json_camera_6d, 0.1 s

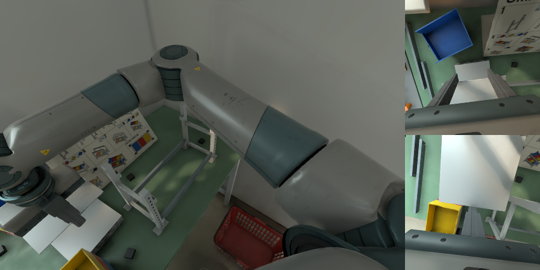R -321 220 446, -4 69 72, 47 -62 62, 0. L -494 153 510, 3 72 69, 48 -62 62, 80. Base. Head -26 45. Camera 699, 0 -71 -70
{"right": {"position": [-0.321, 0.220, 0.446], "rotation": [-0.880, -0.366, 0.303, 0.474, -0.621, 0.625], "gripper": 0.000}, "left": {"position": [-0.494, 0.153, 0.510], "rotation": [-0.876, -0.314, 0.366, 0.481, -0.617, 0.623], "gripper": 0.080}, "base": [0.000, 0.000, 0.000], "head": [-0.450, 0.779]}

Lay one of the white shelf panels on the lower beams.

{"right": {"position": [-0.311, 0.170, 0.416], "rotation": [-0.874, -0.393, 0.286, 0.482, -0.620, 0.620], "gripper": 0.000}, "left": {"position": [-0.471, 0.109, 0.478], "rotation": [-0.873, -0.294, 0.390, 0.485, -0.613, 0.623], "gripper": 0.080}, "base": [0.000, 0.000, 0.000], "head": [-0.450, 0.779]}
